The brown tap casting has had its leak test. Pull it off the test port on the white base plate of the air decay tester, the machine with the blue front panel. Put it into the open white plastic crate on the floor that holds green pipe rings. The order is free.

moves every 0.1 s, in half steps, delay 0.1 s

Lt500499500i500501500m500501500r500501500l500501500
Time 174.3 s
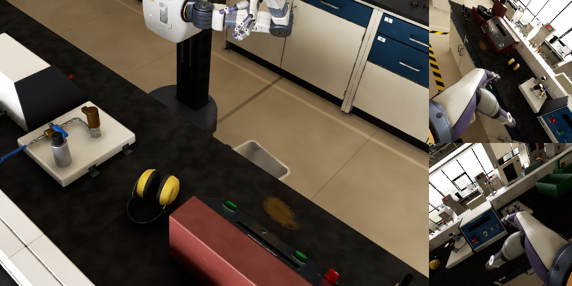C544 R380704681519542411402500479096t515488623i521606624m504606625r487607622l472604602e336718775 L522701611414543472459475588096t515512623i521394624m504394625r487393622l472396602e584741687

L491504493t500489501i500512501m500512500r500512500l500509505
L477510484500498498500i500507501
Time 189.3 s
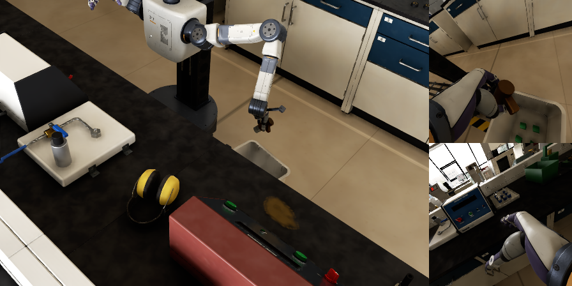C544 R395734696518552416402503481096t515488623i521606624m504606625r487607622l472604602e342731778 L577851644517598499487501401033t511479624i522432625m504429626r486433622l472412610e574744670

R500536500e502536498 L500536500e500536502
R500540500e500538498 L500538500e500538500
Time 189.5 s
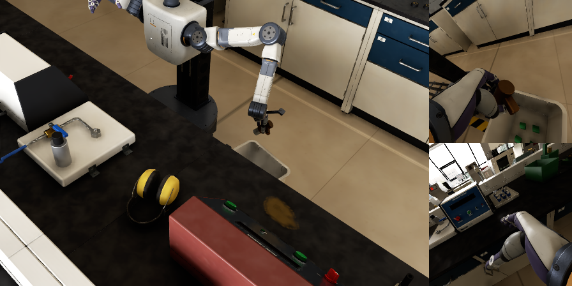C544 R395738696518551416402503481096t515488623i521606624m504606625r487607622l472604602e342735778 L577855644517598499487501401033t511479624i522432625m504429626r486433622l472412610e574747670

R500538500e500536500 L500536500e500536500
R500538500e502536500 L500536500e500536500
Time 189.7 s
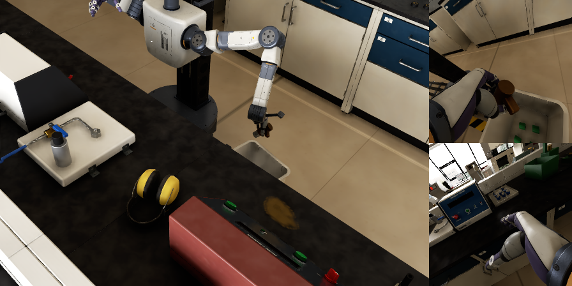C544 R395742696518552416402503481096t515488623i521606624m504606625r487607622l472604602e342739778 L577859644517598499487501401033t511479624i522432625m504429626r486433622l472412610e574752670

R500536500e502536500 L500534500e500536502
R500534500e502538500 L500534500e500536502
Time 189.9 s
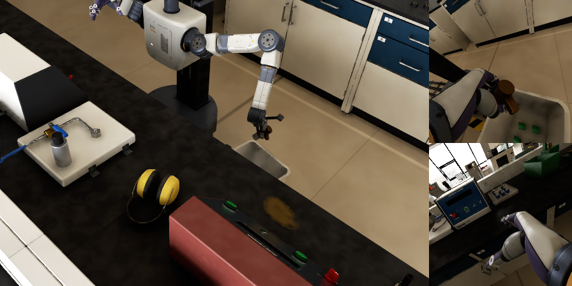C544 R395747696518552416402503481096t515488623i521606624m504606625r487607622l472604602e342745778 L577864644517598499487501401033t511479624i522432625m504429626r486433622l472412610e574758670

R500536502e502540500 L500536500e500538502
R500540502e500540500 L500538500e500540502
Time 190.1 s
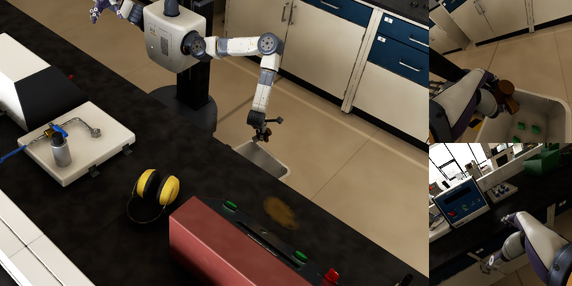C544 R395751696518552416402503481096t515488623i521606624m504606625r487607622l472604602e342750778 L577868644517598499487501401033t511479624i522432625m504429626r486433622l472412610e574762670

R500540500e500540500 L500538500e500540500
R498540500e500540500 L500538500e500538500
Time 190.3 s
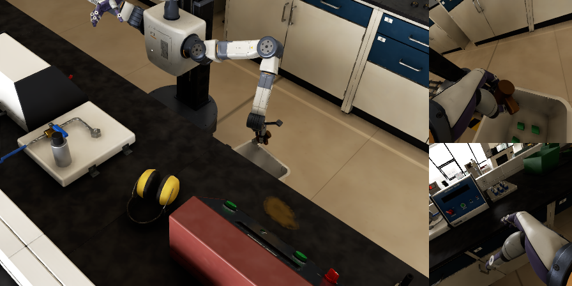C544 R395754696518552416402503481096t515488623i521606624m504606625r487607622l472604602e342752778 L577871644517598499487501401033t511479624i522432625m504429626r486433622l472412610e574764670

R500540500e500538500 L500538500e500538500
R500538500e502536498 L500536500e500538500
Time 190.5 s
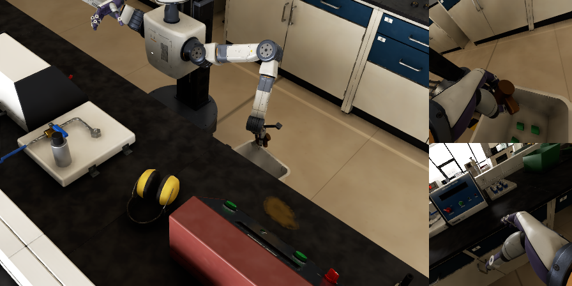C544 R395759696518552416402503481096t515488623i521606624m504606625r487607622l472604602e342756778 L577876644517598499487501401033t511479624i522432625m504429626r486433622l472412610e574768670

R500536500e502536498 L500536500e500538500
R500536500e500536500 L500536500e500536500
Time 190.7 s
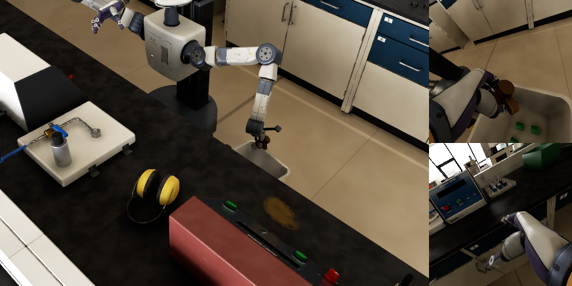C544 R395763696518552416402503481096t515488623i521606624m504606625r487607622l472604602e342760778 L577880644517598499487501401033t511479624i522432625m504429626r486433622l472412610e574773670

R500534500e502536500 L500534500e500534502
R500526500e504534500 L500526500e500532506
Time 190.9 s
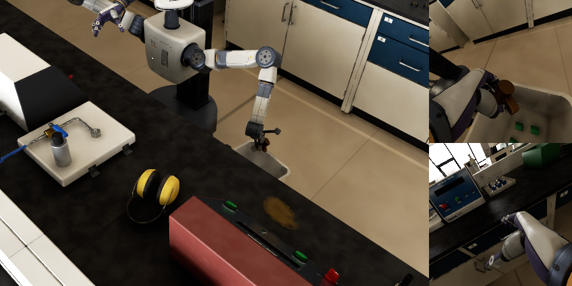C544 R395767696518552416402503481096t515488623i521606624m504606625r487607622l472604602e342764778 L577884643517598499487501401033t511479624i522432625m504429626r486433622l472412610e574776670

R500516500e504524500 L500516500e501522508
R498508500e502512500
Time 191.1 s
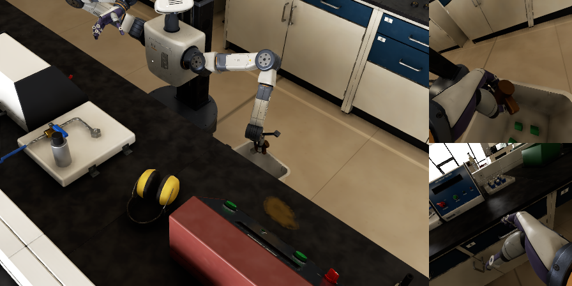C544 R395770696518552416402503481096t515488623i521606624m504606625r487607622l472604602e342768778 L577887643517598499486501401033t511479624i522432625m504429626r486433622l472412610e574780671

hold
hold
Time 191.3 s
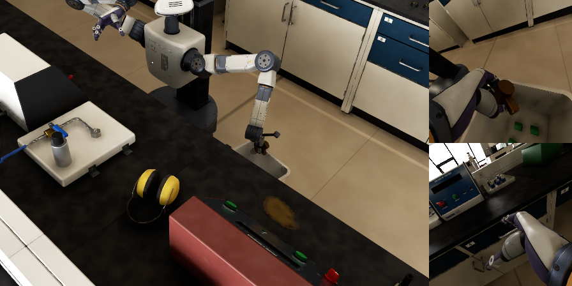C544 R395770696518552416402503481096t515488623i521606624m504606625r487607622l472604602e343769778 L577888643517598499486501401033t511479624i522432625m504429626r486433622l472412610e574781671

hold
L492518499500506502500
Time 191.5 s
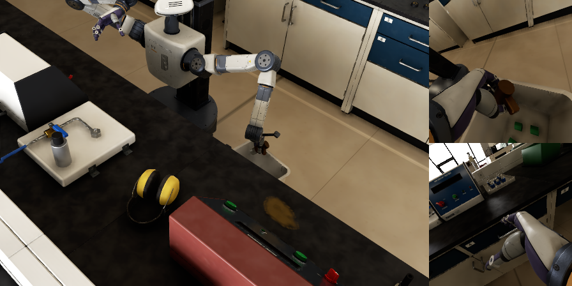C544 R395771696518552416402503481096t515488623i521606624m504606625r487607622l472604602e342769778 L577888643517598499486501401033t511479624i522432625m504429626r486433622l472412610e574781671

L484536497500514506500
L486556499503520508500
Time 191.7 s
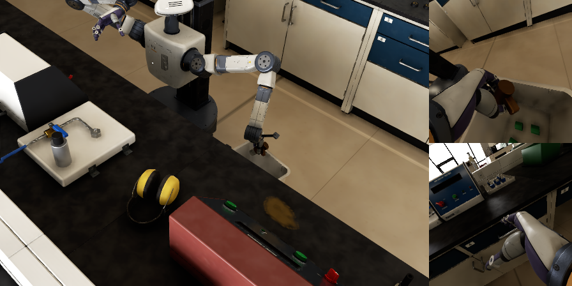C544 R395771696518551416402503481096t515488623i521606624m504606625r487607622l472604602e342770778 L576890643516599498483501401033t511479624i522432625m504429626r486433622l472412610e574782670

L494570498501524508500
L498586498501528510500
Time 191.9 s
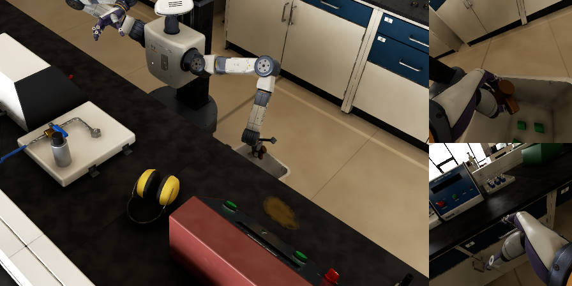C544 R395771696518552416402503481096t515488623i521606624m504606625r487607622l472604602e342770778 L575897643513599498475501403033t511479624i522432625m504429626r486433622l472412610e574785667

L500596500501528512500
L498604500501518508500
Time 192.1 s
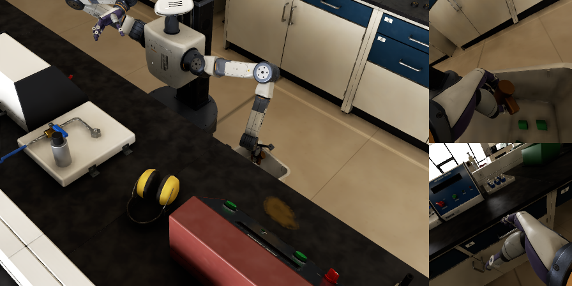C544 R395771696518552416402503481096t515488623i521606624m504606625r487607622l472604602e342770778 L575910643507600497463500407033t511479624i522432625m504429626r486433622l472412610e572793660

L500602500500506502500
L500606500500502500500
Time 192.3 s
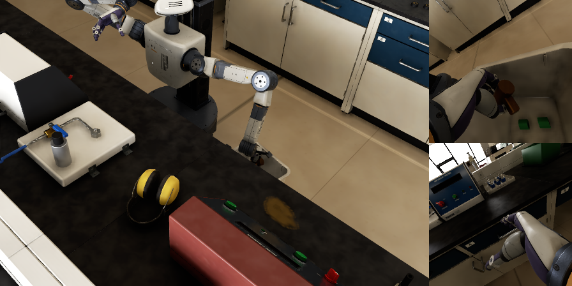C544 R395771696518552416402503481096t515488623i521606624m504606625r487607622l472604602e342770778 L574918643506600497460500408033t511479624i522432625m504429626r486433622l472412610e571796657

L500606500
L498606500
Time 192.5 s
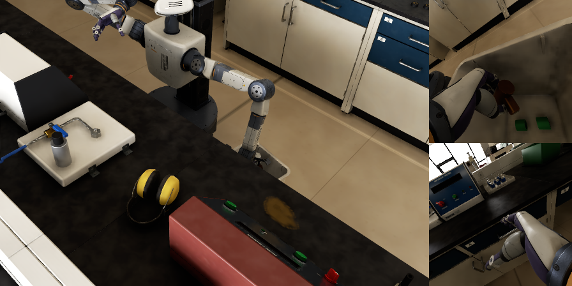C544 R395771696518552416402503481096t515488623i521606624m504606625r487607622l472604602e342770778 L574930643506600497460500408033t511479624i522432625m504429626r486433622l472412610e568804651

L500604500
L500604500
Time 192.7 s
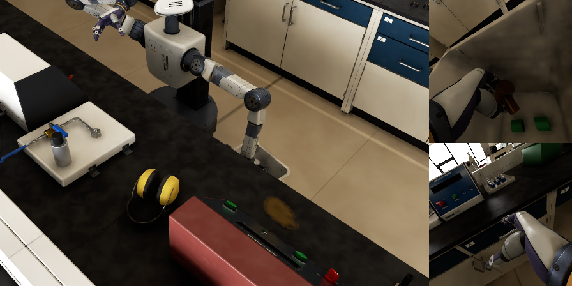C544 R395771696518552416402503481096t515488623i521606624m504606625r487607622l472604602e342770778 L574941643506600497460500408033t511479624i522432625m504429626r486433622l472412610e564814646

L500598500
L498588500e455588481
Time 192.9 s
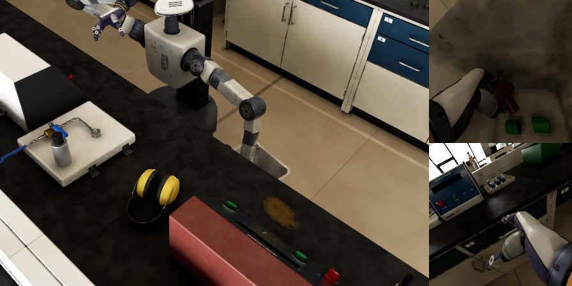C544 R395771696518552416402503481096t515488623i521606624m504606625r487607622l472604602e342770778 L574955643506600497460500408033t511479624i522432625m504429626r486433622l472412610e557829641

L500576500
L500560498
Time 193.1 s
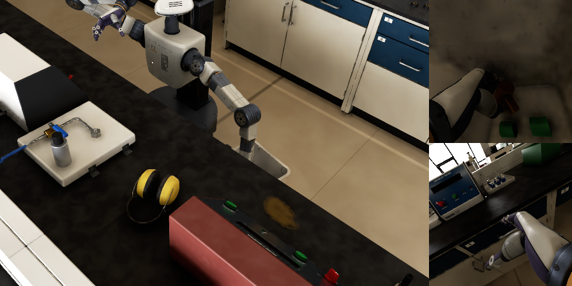C544 R395771696518552416402503481096t515488623i521606624m504606625r487607622l472604602e342770778 L574962643506600497460500408033t511479624i522432625m504429626r486433622l472412610e555834640

L502548502
L500540500
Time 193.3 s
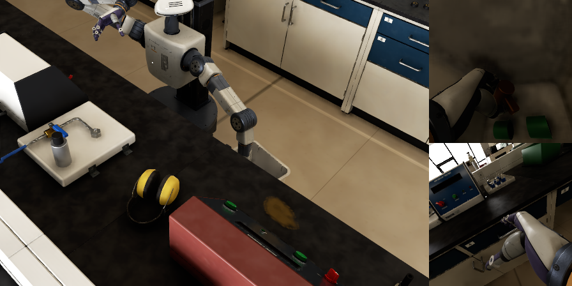C544 R395771696518552416402503481096t515488623i521606624m504606625r487607622l472604602e342770778 L574968643506600497460500408033t511479624i522432625m504429626r486433622l472412610e551841640

L498534500
L500526500
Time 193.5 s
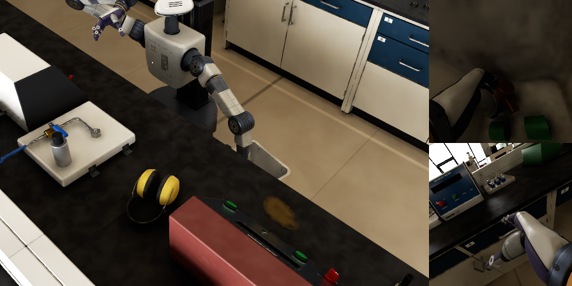C544 R395771696518552416402503481096t515488623i521606624m504606625r487607622l472604602e342770778 L574973643506600497460500408033t511479624i522432625m504429626r486433622l472412610e548848641

L500524500
L498524500
